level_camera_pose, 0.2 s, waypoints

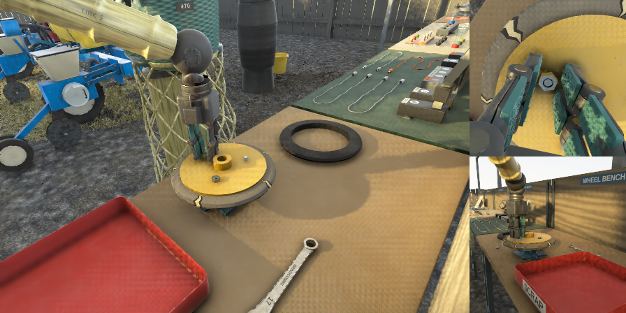R -96 352 568, 0 100 0, 96 0 -27, 24. Base. Camera 462, -4 55 83, 100 7 0
R476588392500600500596500473024 B500500500

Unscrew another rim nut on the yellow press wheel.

R476588392500600500575500434024
